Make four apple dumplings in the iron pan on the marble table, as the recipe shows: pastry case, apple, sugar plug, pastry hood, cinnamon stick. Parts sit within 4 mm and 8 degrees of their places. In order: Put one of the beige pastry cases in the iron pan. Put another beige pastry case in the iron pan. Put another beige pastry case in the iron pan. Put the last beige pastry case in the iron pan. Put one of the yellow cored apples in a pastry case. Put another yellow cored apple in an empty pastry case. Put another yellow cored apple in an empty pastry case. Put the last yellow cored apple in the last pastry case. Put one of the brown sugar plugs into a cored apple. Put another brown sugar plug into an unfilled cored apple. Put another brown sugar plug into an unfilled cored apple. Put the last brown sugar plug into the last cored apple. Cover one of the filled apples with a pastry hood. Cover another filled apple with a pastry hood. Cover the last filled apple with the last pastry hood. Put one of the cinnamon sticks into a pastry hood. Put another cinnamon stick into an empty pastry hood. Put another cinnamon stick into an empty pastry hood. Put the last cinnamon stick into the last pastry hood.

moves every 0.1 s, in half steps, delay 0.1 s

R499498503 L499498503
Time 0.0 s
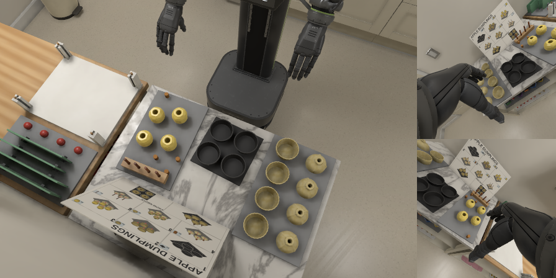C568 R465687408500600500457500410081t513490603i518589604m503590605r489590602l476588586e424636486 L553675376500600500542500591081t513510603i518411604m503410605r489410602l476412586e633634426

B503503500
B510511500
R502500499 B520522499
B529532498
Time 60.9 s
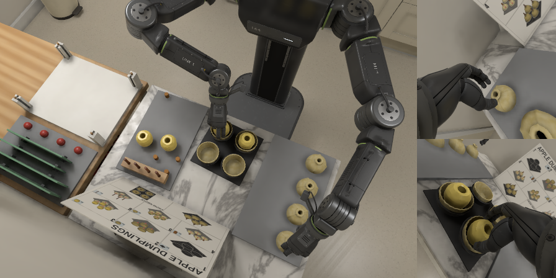C568 R499743357500600500490500400050t513508604i520570605m505571605r492535547l482534543e440672417 L550735260500600500571500570034t512484605i520438605m505438605r492466556l482467551e606687339

R501498502t500503500i500498500m500498500
Rt500499500i500501500m500501500r500499500l500499500
Rt500499500i500502500r500499500l500499500
Rt500498500i500503500m500502500
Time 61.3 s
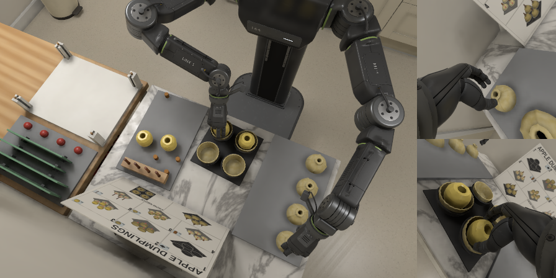C568 R499743357500600500490500400052t512506604i520570605m505572605r492535548l482534543e440673417 L550735260500600500571500570034t512484605i520438605m505438605r492466556l482467551e606687339

R499498503t500498500i500503500m500502500
Rt500497500i500503500m500502500
Ri500504500m500502500
hold
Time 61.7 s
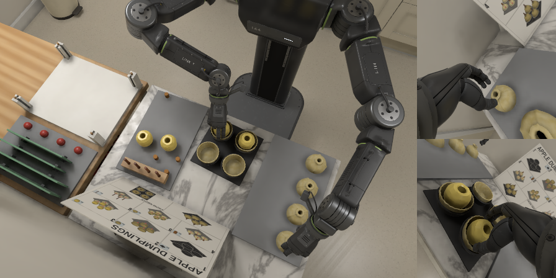C568 R499743357500600500490500400056t512504605i520573605m505574605r492534548l482533543e440672417 L550735260500600500571500570034t512484605i520438605m505438605r492466556l482467551e606687339

R501494502
R501474502r500500501l500500501
R496452501t500501500r500499502l500500503
R468434499i500499500r500499505e486454533
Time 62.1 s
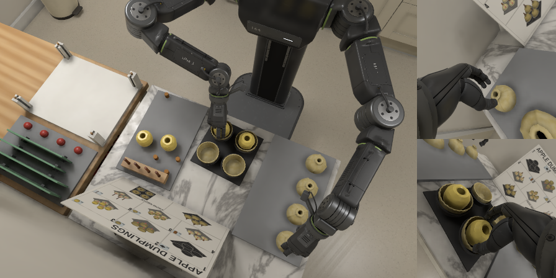C568 R499741357500600500490500400059t512504604i520575605m505575605r492534548l482533544e440672418 L550735260500600500571500570034t512484605i520438605m505438605r492466556l482467551e606687339

R436428497t500497500i500503500m500503500r500500504l501500504
R403444494r500500502
R382466491r500500502l500500503
R370486487
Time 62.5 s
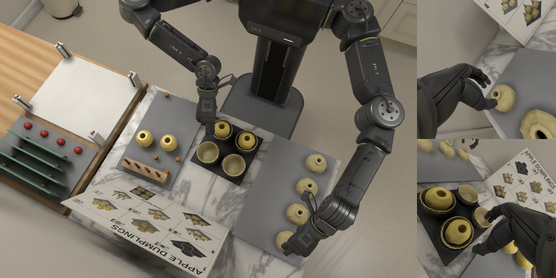C568 R488730356500600500490500400063t512501605i520577605m505577605r492534552l482533548e436665426 L550735260500600500571500570034t512484605i520438605m505438605r492466556l482467551e606687339

R365494488r500500502e474504567
R365498488r500500502e479506559
R365498488e486502548
R365498488
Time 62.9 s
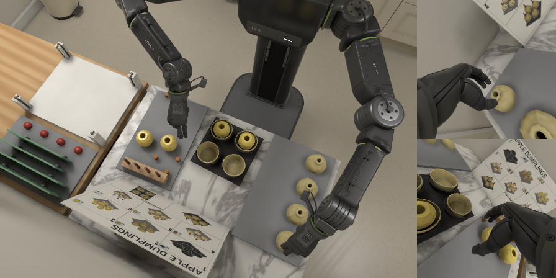C568 R465729353500600500490500400064t512501605i520578605m505577605r492533555l482533550e431665439 L550735260500600500571500570034t512484605i520438605m505438605r492466556l482467551e606687339

R365500488
R368500488
R374500489
R396506491
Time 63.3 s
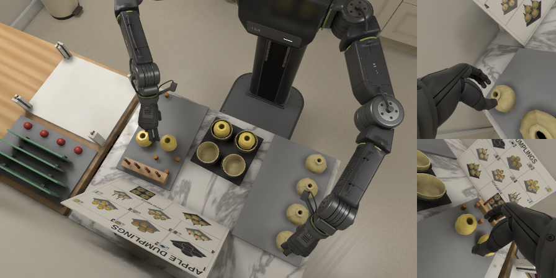C568 R442729351501600500490500400064t512501605i520578605m505577605r492533555l482533550e429667445 L550735261500600500571500570034t512484605i520438605m505438605r492466556l482467551e606687339

R424510493
R457514497
R481510500
R497506502
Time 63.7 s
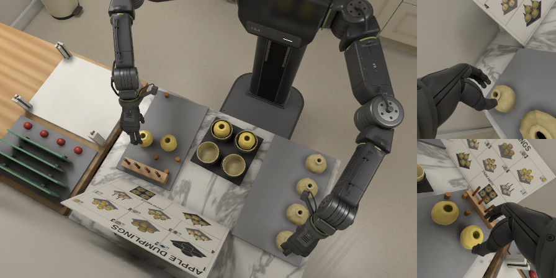C568 R429731349501600500490500400064t512501605i520578605m505577605r492533555l482533550e428669446 L549735261500600500571500570034t512484605i520438605m505438605r492466556l482467551e606687339

R501504502
hold
hold
hold
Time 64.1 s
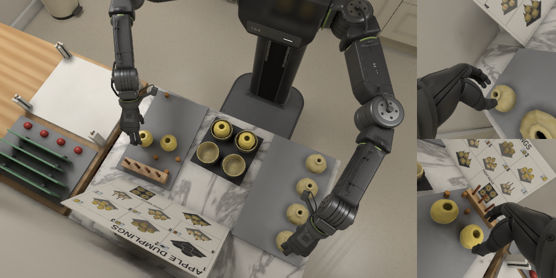C568 R429732349500600500490500400064t512501605i520578605m505577605r492533555l482533550e428670445 L550735261500600500571500570034t512484605i520438605m505438605r492466556l482467551e606687339

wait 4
R504498502
hold
hold
R501498502
hold
R501510502
R501530502e502504489
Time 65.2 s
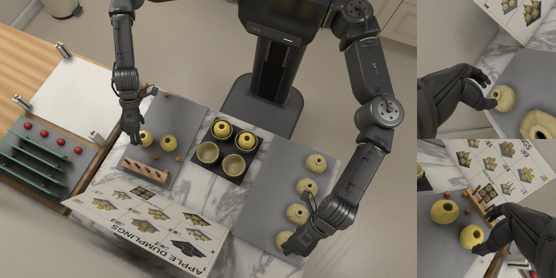C568 R429732349500600500490500400064t512501605i520578605m505577605r492533555l482533550e428670445 L550735261500600500571500570034t512484605i520438605m505438605r492466556l482467551e606687339

R499544503
R499550503
R501542502
R502530503
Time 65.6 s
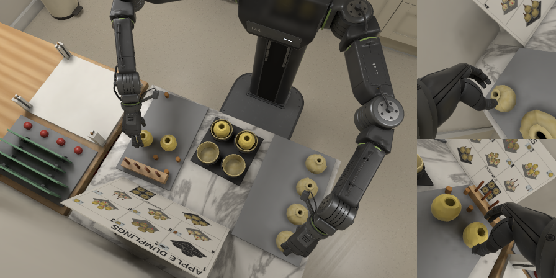C568 R429738349500600500490500400064t512501605i520578605m505577605r492533555l482533550e429671444 L550735261500600500571500570034t512484605i520438605m505438605r492466556l482467551e606687339

R502516503
R502508503
R501504502t500505500i500495500m500494500
Rt500511500i500489500m500489500
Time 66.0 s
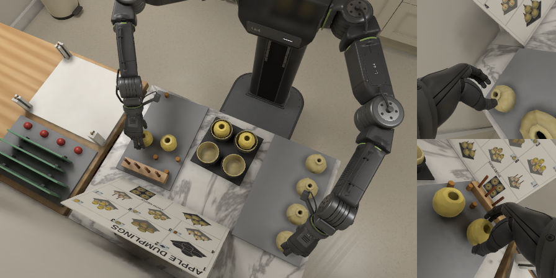C568 R429743349500600500490500400064t512501605i520578605m505577605r492533555l482533550e429673443 L550735261500600500571500570034t512484605i520438605m505438605r492466556l482467551e606687339

R501500502t500512500i500488500m500488500
Rt500502500i500497500m500499500
Rt501504500i500501500m500500499
Rt501510500i499499500m500498499r500500498l501500498
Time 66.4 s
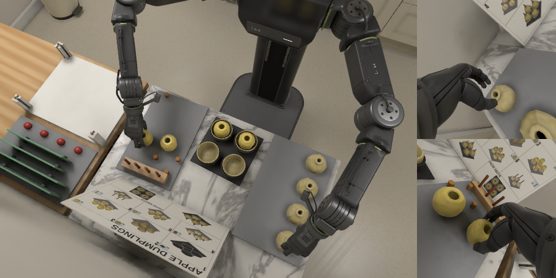C568 R429743349500600500490500400052t512506605i520570606m505570606r492533555l482533550e429673443 L550735261500600500571500570034t512484605i520438605m505438605r492466556l482467551e606687339

Rt501512499i499497500m500495499
Ri499495500r500500497
R501490502t500512499i500493499m500492499l500500498
R501472502r500500498
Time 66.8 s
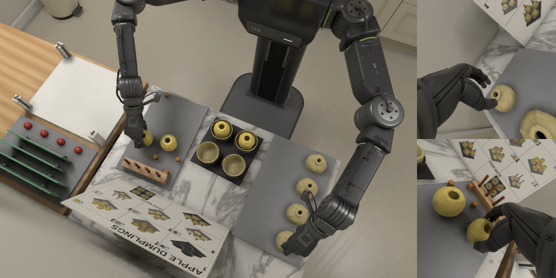C568 R429743349500600500490500400050t513508604i520571605m505571605r492533553l483533548e429673443 L550735261500600500571500570034t512484605i520438605m505438605r492466556l482467551e606687339

R503444501r500500498l500500498
R504414502i499494500r500500498l500500498
R528410496
R565432486r499500498l500501498e508466483
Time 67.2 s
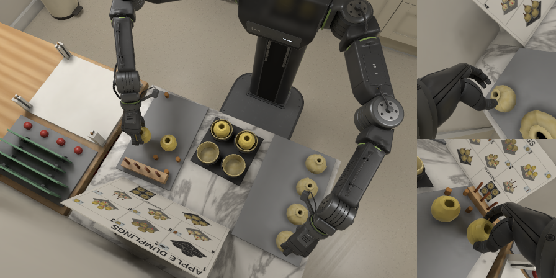C568 R429733349500600500490500400050t513508604i520570605m505570605r492533550l482533545e428671445 L549735261500600500571500570034t512484605i520438605m505438605r492466556l482467551e606687339

R602462477e514466462
R622484471e518472447
R628494469r500501499l500501499e522480438
R629498471e526484433
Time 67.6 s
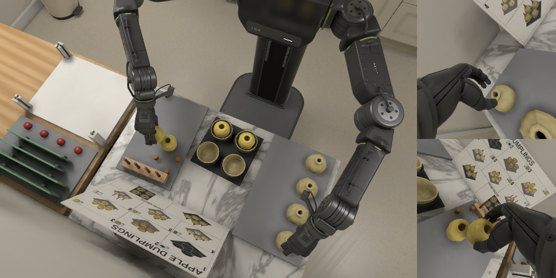C568 R445727345500600500490500401050t513508604i520570605m505570605r491533549l482534544e430665441 L550735260500600500571500570034t512484605i520438605m505438605r492466556l482467551e606687339

R627498472e529486431
R627498472e535490425
R627500472r500501499e541492421
R626506473e548496416
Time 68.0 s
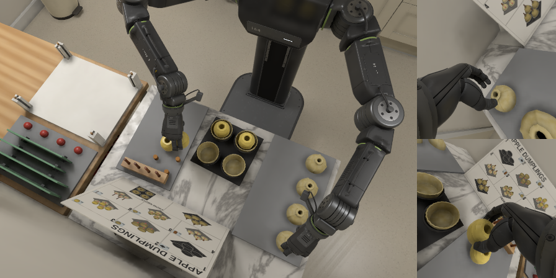C568 R467727340500600500490500401050t513508604i520570605m505570605r492534548l482535543e435662430 L550735260500600500571500570034t512484605i520438605m505438605r492466556l482467551e606687339

R611514476
R584526483
R551528491
R524522496
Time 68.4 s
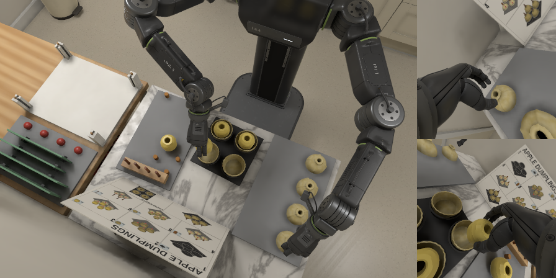C568 R485730335500600500490500401050t513508604i520570605m505570605r492535547l482535543e442662417 L550735260500600500571500570034t512484605i520438605m505438605r492466556l482467551e606687339

R507512500
R502506503
hold
R499500503
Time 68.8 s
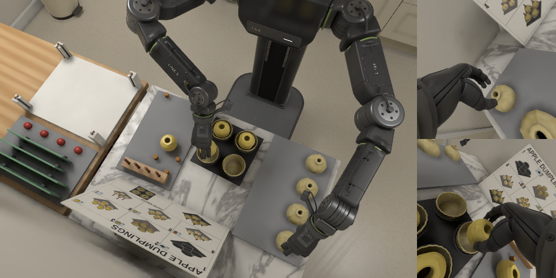C568 R487732335500600500490500400050t513508604i520570605m505570605r492535547l482535543e444664415 L550735260500600500571500570034t512484605i520438605m505438605r492466556l482467551e606687339

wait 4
R499498503
hold
hold
R499518503
R498538501
R498550501
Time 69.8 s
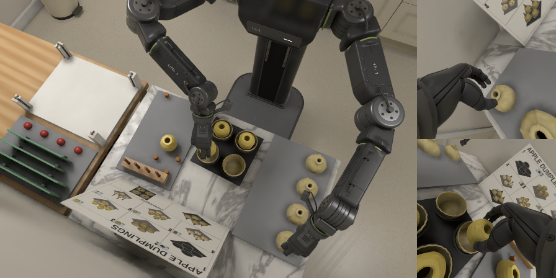C568 R487733335500600500490500400050t513508604i520570605m505570605r492535547l482535543e443665415 L550735260500600500571500570034t512484605i520438605m505438605r492466556l482467551e606687339

R499550503
R499536503t499512499i500494500r500501499e507518488
R499522503
R499510503
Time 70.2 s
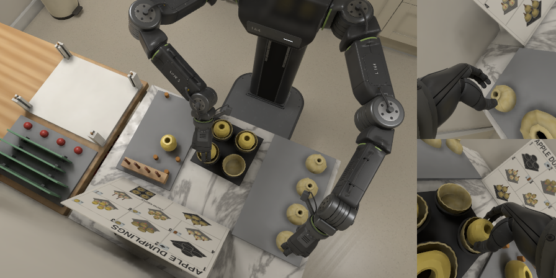C568 R487741335500600500490500400050t512508604i520570605m505570605r492535547l482535543e444670413 L550735260500600500571500570034t512484605i520438605m505438605r492466556l482467551e606687339

hold
R499502503
Rt501509500i499496500m500495500
Rt500503500i500499500m500498500
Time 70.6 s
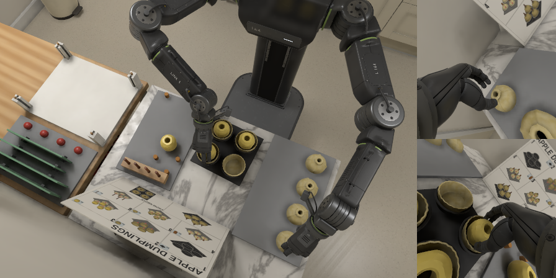C568 R487743335500600500490500400050t511508604i520570605m505570605r492536547l482535543e444670413 L550735260500600500571500570034t512484605i520438605m505438605r492466556l482467551e606687339

Rt500499500i500501500m500501500
R501496504t500499500
Rt500498500i500502500m500502500
R499498503t500497500i500503500m500502500
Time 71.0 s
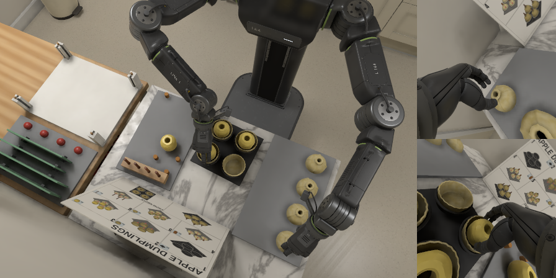C568 R487743335500600500490500400052t511507604i520571605m505572605r492536547l482535543e444670413 L550735260500600500571500570034t512484605i520438605m505438605r492466556l482467551e606687339

Rt500497500i500503500m500502500
Ri500504500
R501496502t500496500
R501474502i500504500m500502500
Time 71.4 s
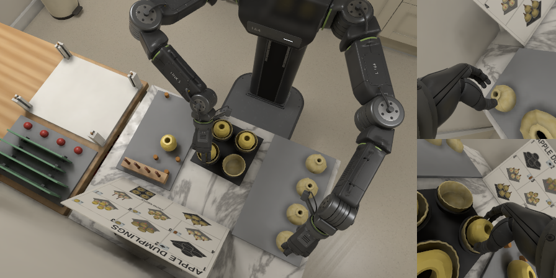C568 R487743335500600500490500400053t512507605i520571606m505573605r492536547l482535543e444670413 L550735260500600500571500570034t512484605i520438605m505438605r492466556l482467551e606687339

R495450503t500495500i500505500
R469430511t500499500i500501500r500499502l500500501
R437428520t501498500i500502500m500503500r500498505l500498504
R404444529r500499504l500499503e459472569
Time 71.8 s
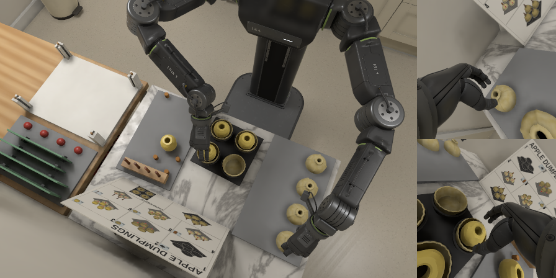C568 R484735335500600500490500400060t512502605i520576606m505575605r492535548l482535543e443666415 L550735260500600500571500570034t512484605i520438605m505438605r492466556l482467551e606687339

R381468534l501498503e458482578
R372486538r500500502l501499503
R374496537
R396504532r500500502
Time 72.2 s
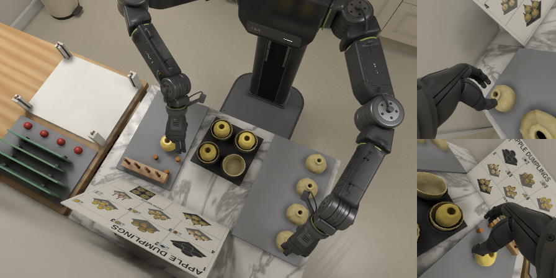C568 R464729341500600500490500400063t512501605i520577606m505577605r492534552l482533548e435663428 L550735261500600500571500570034t512484605i520438605m505438605r492466556l482467551e606687339

R424514523r500500502l500500501
R457516514l500500501
R483512506r500500502l500500501
R495506503
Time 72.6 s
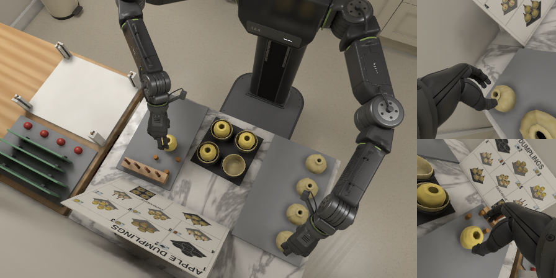C568 R452731344500600500490500400064t512501605i520577606m505577605r492534554l482533549e431665437 L550735261500600500571500570034t512484605i520438605m505438605r492466556l482467551e606687339

R501504502
hold
hold
hold
hold
